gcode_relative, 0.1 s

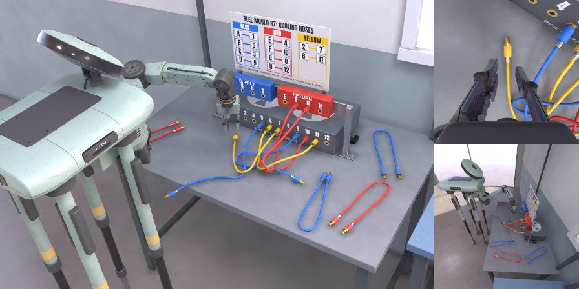R 661 -104 97, 18 9 -98, 47 -88 0, 29. Base. Camera -596 -1094 1210, 61 52 -60, 59 -80 -11

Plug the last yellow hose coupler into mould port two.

G91 G1 X3.9 Y1.5 Z-7.8
